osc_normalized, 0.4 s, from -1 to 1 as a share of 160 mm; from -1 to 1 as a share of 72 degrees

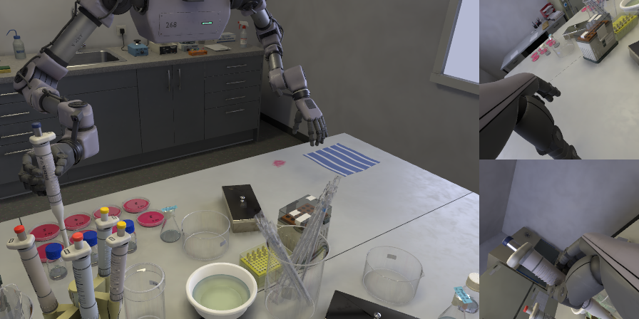R 519 -513 395, 100 0 7, 0 -100 0, 18, tips 15 29 124, 22 63 125, 5 63 125, -12 62 122, -31 59 110. L 249 374 203, 0 0 -100, -100 0 0, 96, tips 15 12 123, 26 -105 124, 5 -106 125, -16 -106 122, -40 -102 103. Base. Camera 1335 -576 802, -76 47 -44, 51 86 4

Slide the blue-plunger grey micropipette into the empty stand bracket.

[0.282, 0.014, -0.056, -0.026, 0.016, 0.001, 0.93, 0.000, 0.000, 0.000, 0.000, 0.000, 0.000, 0.000, 0.000, 0.000, 0.000, 0.000, 0.000, 0.000, 0.000, 0.000, 0.000, 0.000, 0.000, 0.000, 0.000, 0.000, -1.00, 0.000, 0.000, 0.000, 0.000, 0.000, 0.000, 0.000, 0.000, 0.000, 0.000, 0.000, 0.000, 0.000, 0.000, 0.000, 0.001, -0.002, 0.000]
